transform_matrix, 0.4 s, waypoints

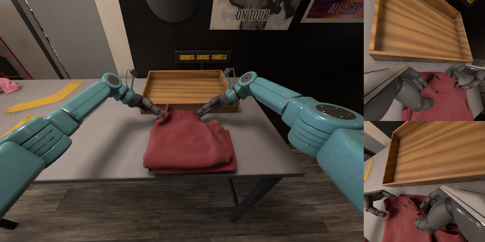R 645 -70 897, -48 83 -27, 63 11 -77, 27, tips 16 25 125, 21 68 125, 4 67 124. L 635 77 898, -48 -84 -27, -63 11 77, 28, tips 15 -25 124, 21 -68 126, 4 -69 125. Base. Head 0 43. Camera 189 0 1277, 73 0 -68, 0 -100 0
right matrix: 0.610 0.630 -0.481 0.645 0.540 0.113 0.834 -0.070 0.580 -0.768 -0.271 0.897; gripper: 0.027; thumb: 0.016 0.025 0.125; index: 0.021 0.068 0.125; middle: 0.004 0.067 0.124
left matrix: 0.614 -0.630 -0.475 0.635 -0.536 0.109 -0.837 0.077 0.579 0.769 -0.271 0.898; gripper: 0.028; thumb: 0.015 -0.025 0.124; index: 0.021 -0.068 0.126; middle: 0.004 -0.069 0.125
base: 0.000 0.000 0.000
head: 0.000 0.749

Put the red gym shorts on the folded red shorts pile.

right matrix: 0.604 0.639 -0.476 0.647 0.541 0.110 0.834 -0.076 0.585 -0.761 -0.279 0.897; gripper: 0.028; thumb: 0.015 0.025 0.124; index: 0.021 0.067 0.125; middle: 0.005 0.069 0.125
left matrix: 0.615 -0.636 -0.466 0.637 -0.527 0.109 -0.843 0.083 0.587 0.764 -0.269 0.898; middle: 0.004 -0.068 0.125
base: 0.000 0.001 0.000
head: -0.003 0.749
